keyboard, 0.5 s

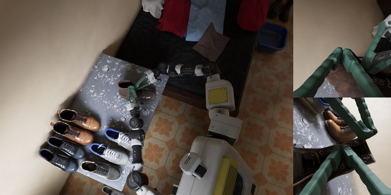R -131 1413 652, -80 6 -60, -24 -95 22, 0. L -159 1352 625, -17 -8 98, 69 70 18, 0. Camera 1540, -3 93 38, 100 4 0

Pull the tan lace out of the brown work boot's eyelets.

R> d6 r2 w1
